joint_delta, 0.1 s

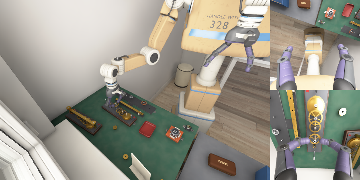R joints 23 15 39 70 -30 -97 9, 367 -520 901, -1 0 -100, 94 -35 -1, 24, tips 0 -22 130, 0 19 131. L joints 118 -14 -93 91 -79 27 -73, 283 -29 1191, 0 0 -100, 0 -100 0, 126, tips 0 75 146, 0 -74 147. Torso joints 671. Base. Camera 822 -237 1448, -73 -25 -64, -31 95 -2

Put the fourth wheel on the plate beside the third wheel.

R499503496493502507501485t500504498i500495498 B500500500
